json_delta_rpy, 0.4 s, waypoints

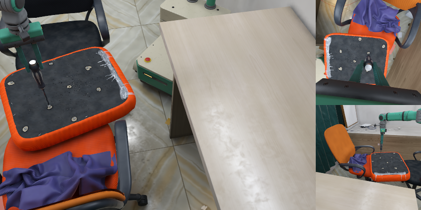R 861 -35 872, 4 0 -100, 83 -55 3, 35. Camera 1284 775 1684, -51 -33 -79, -55 83 1

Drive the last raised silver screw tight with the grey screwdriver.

{"arm": {"position": {"x": 0.3, "y": -0.7, "z": 0.3}, "rotation": {"roll": -1.8, "pitch": 0.8, "yaw": 52.1}, "grip": 0.20}}
